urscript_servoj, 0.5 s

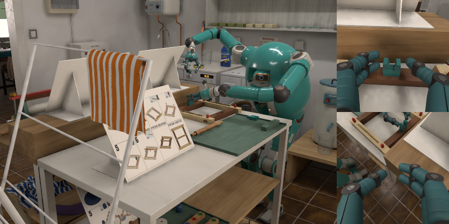R joints 92 135 -81 121 149 -56 20, 364 -379 193, 33 57 -75, 87 -50 0, 20, tips 0 -19 145, 12 18 146, -12 18 146. L joints 82 35 -64 91 -94 19 -110, 540 -165 82, 23 -92 -32, -97 -24 -1, 47, tips 0 32 145, 12 -32 147, -12 -31 146. Torso joints 419. Base. Camera 1800 1362 577, -55 -78 -29, -82 58 0
servoj([1.6085, 2.3480, -1.4094, 2.1187, 2.6052, -0.9700, 0.3511]) # right
rq_move(214) # right
set_thumb([0.000, -0.019, 0.145]) # right
set_index([0.012, 0.018, 0.146]) # right
set_middle([-0.012, 0.018, 0.146]) # right
servoj([1.4229, 0.6178, -1.1189, 1.5912, -1.6449, 0.3358, -1.9231]) # left
rq_move(161) # left
set_thumb([0.000, 0.032, 0.145]) # left
set_index([0.012, -0.032, 0.147]) # left
set_middle([-0.012, -0.031, 0.146]) # left
set_torso([0.419])
set_base([0.000, 0.000, 0.0000])

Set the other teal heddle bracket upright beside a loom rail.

servoj([1.6068, 2.3453, -1.4122, 2.1182, 2.6040, -0.9678, 0.3501]) # right
servoj([1.5535, 0.7105, -1.0356, 1.8816, -2.1134, 0.8782, -1.1453]) # left
rq_move(184) # left
set_thumb([0.000, 0.024, 0.144]) # left
set_index([0.012, -0.024, 0.145]) # left
set_middle([-0.012, -0.024, 0.145]) # left
set_base([0.000, 0.000, 0.0002])
